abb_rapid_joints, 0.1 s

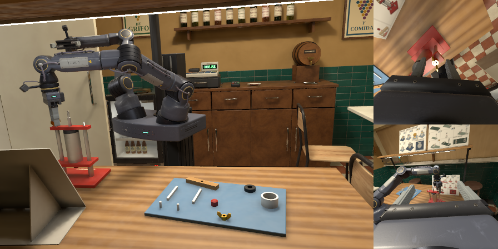R joints -2 -32 -43 103 50 87 89, 272 -356 559, 70 71 -7, 71 -71 -3, 110. L joints -14 66 44 53 -55 89 -151, 560 -61 250, 0 0 -100, -37 -93 0, 50. Torso joints 571. Base. Camera 1171 990 491, -80 -55 -25, -55 83 -5
T_ROB_R: MoveAbsJ [-1.8,-32.1,-42.9,103.2,49.5,86.8,89.2], vmax, fine, tool0;
T_ROB_R: g_MoveTo 110.0;
T_ROB_L: MoveAbsJ [-13.6,65.9,44.0,52.7,-54.6,89.4,-150.9], vmax, fine, tool0;
T_ROB_L: g_MoveTo 49.7;
Set_torso [571.1];
Set_base [0.0,0.0,0.0];

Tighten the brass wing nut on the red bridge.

T_ROB_L: MoveAbsJ [-14.2,65.4,42.3,52.5,-53.1,88.9,-139.9], vmax, fine, tool0;
Set_base [0.0,0.1,0.0];
